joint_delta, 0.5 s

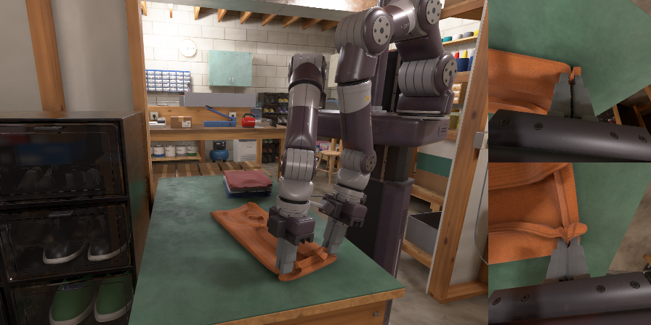R joints -38 90 -12 65 -7 32 51, 489 124 829, 10 -1 -99, 12 99 1, 5. L joints -11 39 59 96 2 -32 2, 346 142 832, 30 -4 -95, 12 99 0, 7. Torso joints 827. Base. Camera 873 465 1178, -60 -77 -23, -79 61 2

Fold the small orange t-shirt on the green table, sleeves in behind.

R526405518614529461455495 L444424481564537536522499 B500500500
